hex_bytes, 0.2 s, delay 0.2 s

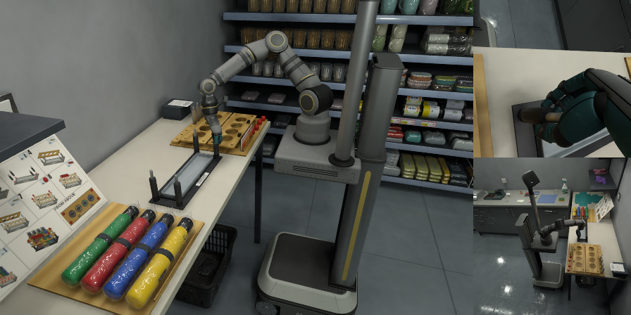R -95 585 1131, -12 94 33, 32 35 -88, 17, tips 10 23 104, 19 53 105, 3 52 104. Base. Camera 1524, -1 51 86, 100 2 0

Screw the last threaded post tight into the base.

7FB8018028009F1D37F7E80F802801800800800800800800800800800
